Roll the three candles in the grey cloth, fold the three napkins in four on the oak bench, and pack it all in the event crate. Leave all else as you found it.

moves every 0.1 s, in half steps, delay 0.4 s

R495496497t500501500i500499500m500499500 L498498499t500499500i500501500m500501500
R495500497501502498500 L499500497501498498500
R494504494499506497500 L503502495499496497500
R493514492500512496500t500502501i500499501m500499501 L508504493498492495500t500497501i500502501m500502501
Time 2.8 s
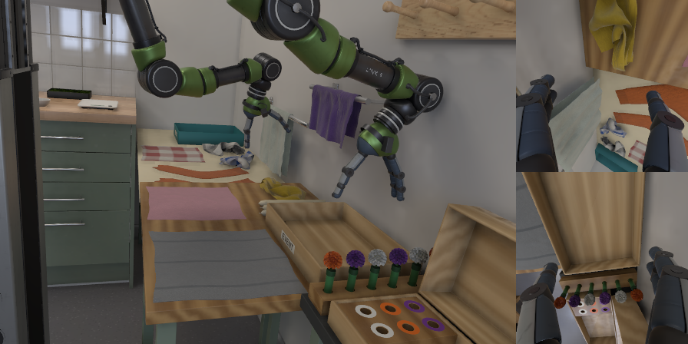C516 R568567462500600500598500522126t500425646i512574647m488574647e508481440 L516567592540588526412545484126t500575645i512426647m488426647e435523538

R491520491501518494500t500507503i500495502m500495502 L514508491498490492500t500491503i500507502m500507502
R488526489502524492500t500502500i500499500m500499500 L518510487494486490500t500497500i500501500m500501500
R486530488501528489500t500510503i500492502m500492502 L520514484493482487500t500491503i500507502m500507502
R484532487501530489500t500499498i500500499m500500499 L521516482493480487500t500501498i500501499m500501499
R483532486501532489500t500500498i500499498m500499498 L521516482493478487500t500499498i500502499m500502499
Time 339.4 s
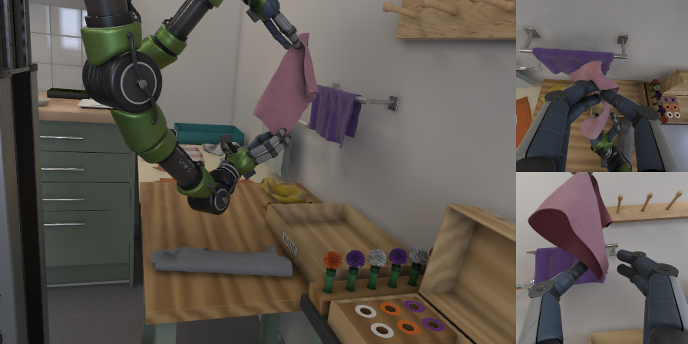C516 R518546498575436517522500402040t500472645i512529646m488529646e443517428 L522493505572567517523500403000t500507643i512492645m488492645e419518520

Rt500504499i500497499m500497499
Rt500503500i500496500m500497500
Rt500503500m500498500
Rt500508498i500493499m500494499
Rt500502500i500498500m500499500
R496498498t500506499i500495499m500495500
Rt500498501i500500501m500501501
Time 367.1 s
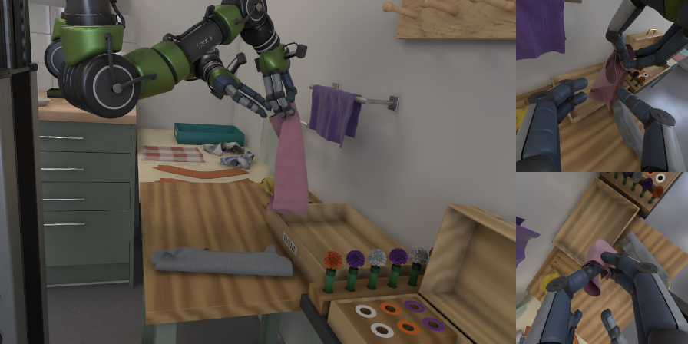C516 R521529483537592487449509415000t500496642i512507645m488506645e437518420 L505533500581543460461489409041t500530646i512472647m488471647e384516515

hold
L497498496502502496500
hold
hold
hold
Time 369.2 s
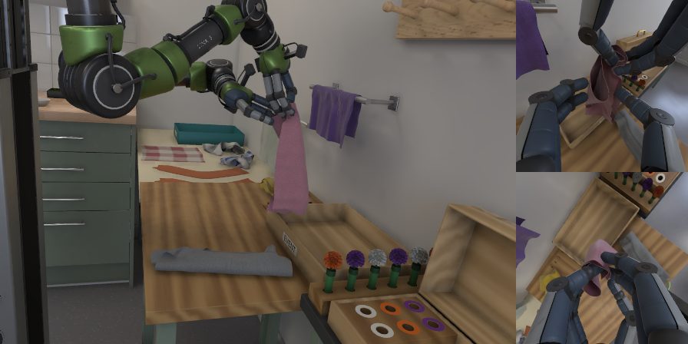C516 R521529483537592487449509415000t500496642i512507645m488506645e437518420 L514537492582535454451500413039t500529646i512472647m488473646e391518519

hold
Lt500499500i500501500
Lt500495499i500504499m500503499
Lt500498500i500502500m500502500
Lt500494498i500505499m500504499
Lt500498500i500502500m500502500
Lt500497500i500502500
Lt500493498i500506498m500505499
Lt500499500i500501500m500500501
Lt500496499i500504499m500504499
Lt500502501i500498501m500499501
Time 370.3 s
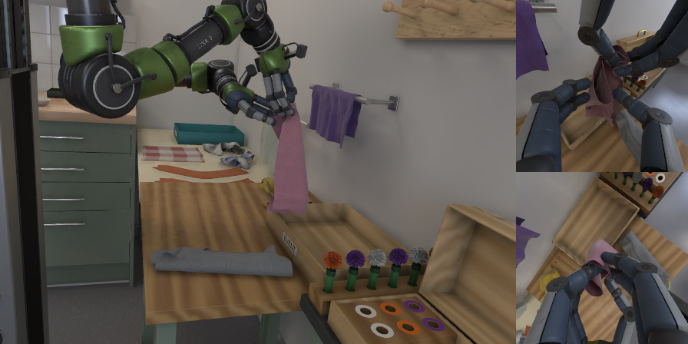C516 R521529483537592487449509415000t500496642i512507645m488506645e437518420 L515537492582535454451500413030t500523645i512477646m488476646e392518519

Lt500496499i500503499m500504499
Lt500492498i500506499m500507499
Lt500488496i500510497m500510497
Lt500488495i500510497m500510497
Lt500491497i500509498m500508498
hold
Lt500496500i500504500m500504500
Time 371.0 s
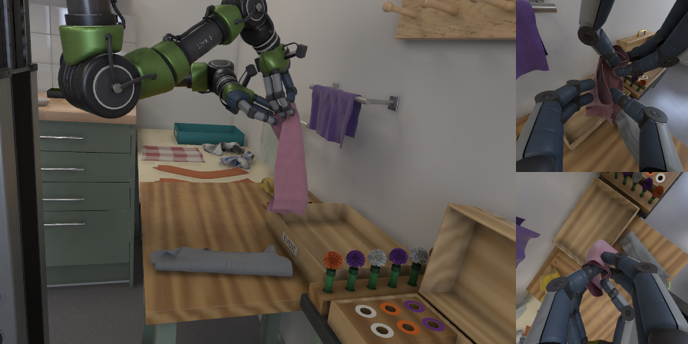C516 R521529483537592487449509415000t500496642i512507645m488506645e437518420 L515537492582535454451500413015t500515643i512483645m488482645e392518519

Lt500495499i500505499m500505499
Lt500494498i500506498m500506498
Lt500494498i500507498m500506498
Lt500493498m500506498
hold
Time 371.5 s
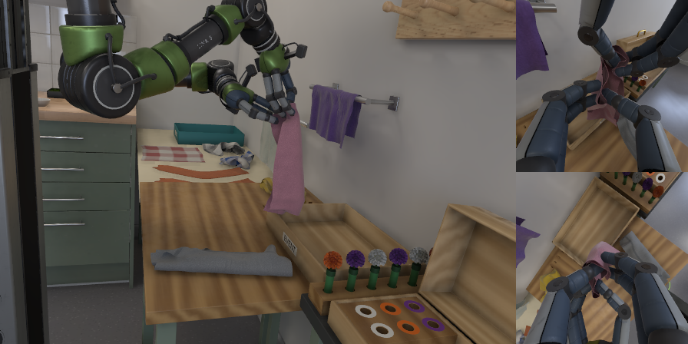C516 R521529483537592487449509415000t500496642i512507645m488506645e437518420 L515537492582535454451500413000t500506641i512491644m488490644e392518519

Lt500492497i500508497m500507498
Lm500508498
Lt500492496
Li500509497
Lm500508497
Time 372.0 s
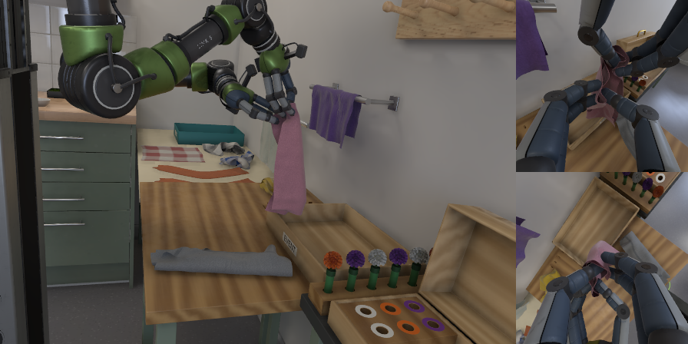C516 R521529483537592487449509415000t500496642i512507645m488506645e437518420 L515537492582535454451500413000t500505642i512491645m488491644e392518519

Lt500491496
Li500509496m500508496
hold
Lm500509496
hold
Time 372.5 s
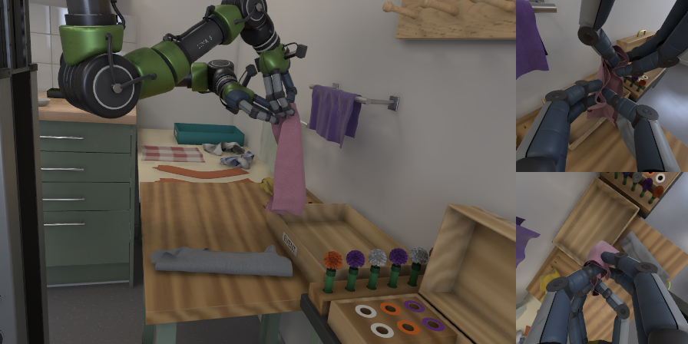C516 R521529483537592487449509415000t500496642i512507645m488506645e437518420 L515537492582535454451500413000t500505642i512492645m488492645e392518519

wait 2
R498500499498498499500
R496500500495492497500 L496500500
R494502499488486496500 L495500502
R494502499485480494500 L493502505
R493504501480474494500 L492500507501502498500
R491504500477470492500 L492502507
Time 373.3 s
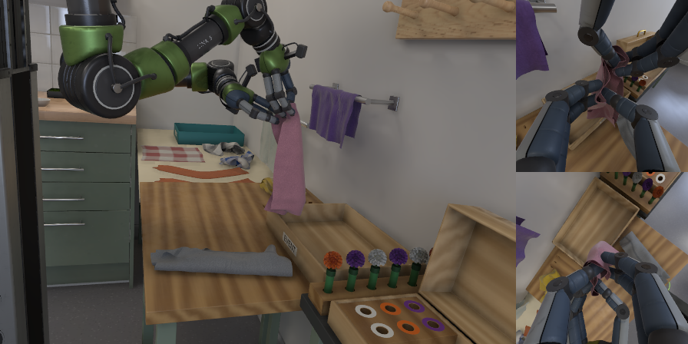C516 R521530483537592487449508414000t500496642i512507645m488506645e437518420 L515537492582535454451500413000t500505642i512492645m488492645e392518519

R491504500477468492500 L492502507503502499500
R489504499477468492500 L492502507503502499500
R491504500477468492500 L491500509505502498500
R489504499477466492500 L491500509
R490504497477466492500 L491500509505502498500
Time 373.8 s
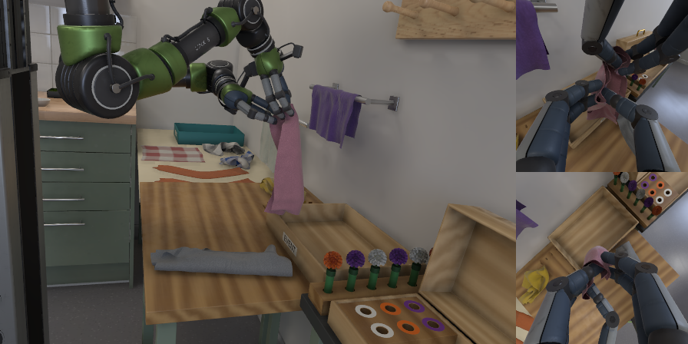C516 R520530483544588482465498406000t500496642i512507645m488506645e436518419 L514538493582534454451500413000t500505642i512492645m488492645e392518518

R489504499478466490500 L492500507505504498500
R489506499480466491500 L492500507506504497500
R489506499480466491500 L491500509506504497500
R490504497479468493500 L491500509506504497500
R490504497479468493500 L491500509508504498500
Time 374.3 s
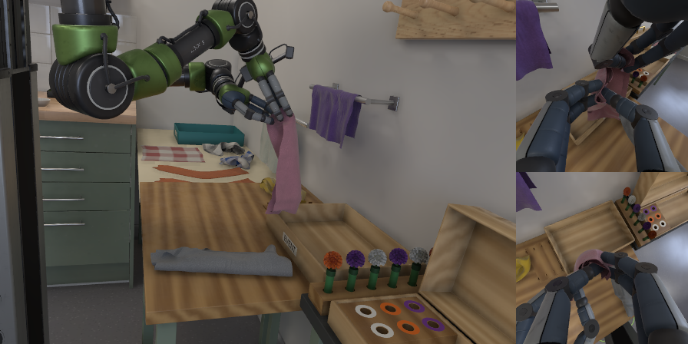C516 R518531483554581479489482402000t500496642i512507645m488506645e434519418 L512538495581535454449504414000t500505642i512492645m488492645e391518518

R489504499481466492500 L492500507509504496500
R489506499481466492500 L490500506509504496500
R489506499481466492500 L490500506509506496500
R488506498481466492500 L489500508511506497500
R488504498483466493500 L491500509512506495500
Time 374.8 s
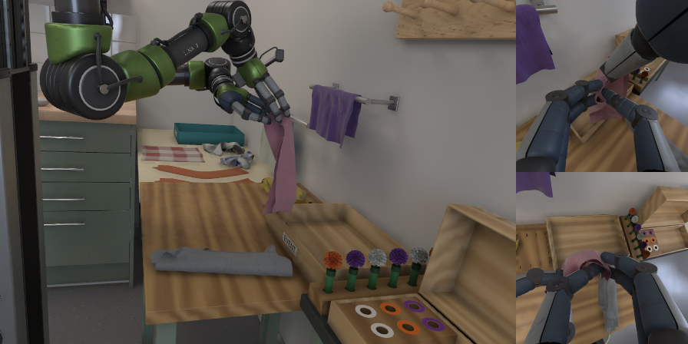C516 R517533482564575482512467406000t500496642i512507645m488506645e432519416 L510538497581536453447509416000t500505642i512492645m488492645e391517517

R488504498483466493500 L492500507512506495500
R488504496483466493500 L490500506512506495500
R488506496483466493500 L490500506514508496500
R488506498485468494500 L489500508514508494500
R488504498486468492500 L489500508514508494500
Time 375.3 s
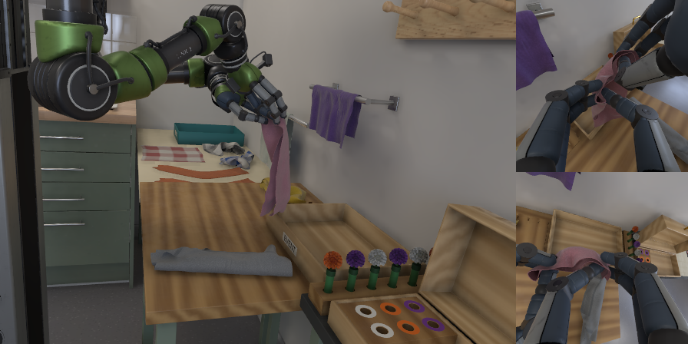C516 R515534483572569490533453418000t500496642i512506645m488506645e429519412 L509539499580537452444518419000t500505642i512492645m488492645e391517517

R488504498486468492500 L489500508514508494500
R488504498486468492500 L487500507514508494500
R489504499488468493500 L488500505517510493500
R488504496487468495500 L488498505517510493500
R488506496487468495500 L490498506517510493500
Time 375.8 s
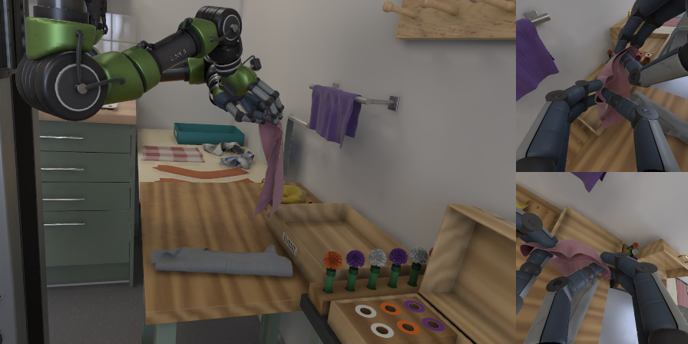C516 R513535483577564501549442435000t500496642i512506645m488506645e427519409 L507539500579538452440528425000t500505642i512492645m488492645e391517517

R488504496489468494500 L490500506517510493500
R489504499489468494500 L490500506518510492500
R488504498489468494500 L490498506520510493500
R488504498489468494500 L489498503520510493500
R488504496491470495500 L489500503520512493500
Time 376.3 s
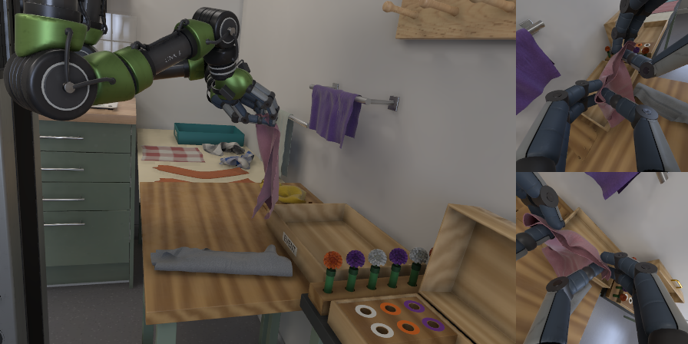C516 R511536482578561514560434455000t500496642i512506645m488506645e424518406 L505539502577541451437540433000t500505642i512492645m488492645e391517516

R490504497491470495500 L490500502521512491500
R490504497491470495500 L489500503523512492500
R489504499491470495500 L489500503523512492500
R488504498493470496500 L489498503523512492500
R488504496494470494500 L490498502524514490500
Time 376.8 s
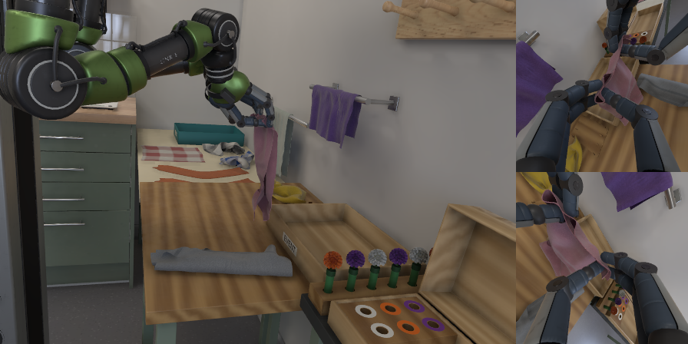C516 R508537482575560528566429475000t500496642i512506645m488506645e421518404 L503539503575543451434552446000t500505642i512492645m488492645e390517516

R490504497494470494500 L490500502524514490500
R490504497496470495500 L490500502525514491500
R490504497495470497500 L489500503525514491500
R490504497495474497500 L489498503524512490500
R490504497495476497500 L492498502521512491500
